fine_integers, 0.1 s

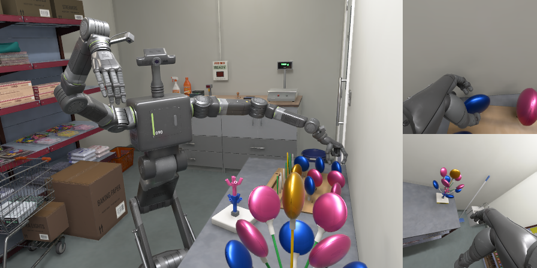R 518 -320 1409, -1 0 -100, 100 0 -1, 96, tips 15 -12 123, 21 106 124, 4 106 125, -13 107 122, -28 104 102. L 448 767 923, 30 -16 -94, -48 -88 0, 53, tips 15 -12 124, 23 -81 125, 6 -81 125, -10 -40 66, -21 -39 60. Base. Camera 1467 -534 1547, -85 44 -28, 47 88 -6
51797,-32027,140904,-22177,-22182,38,9600,1493,-1202,12307,2112,10564,12424,394,10632,12533,-1255,10667,12163,-2815,10435,10223,44765,76666,92334,29167,-7499,5179,5346,1479,-1233,12436,2350,-8089,12546,634,-8070,12534,-994,-3982,6576,-2091,-3874,5954,0,0,0

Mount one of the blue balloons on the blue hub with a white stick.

51812,-32040,140891,-22165,-22169,36,9600,1492,-1200,12307,2112,10562,12425,393,10631,12533,-1256,10666,12164,-2816,10434,10224,45077,76506,90528,29181,-7494,5168,4754,1526,-1595,12436,2351,-7924,12545,636,-7918,12531,-1000,-3982,6568,-2057,-3873,5969,6,6,-3
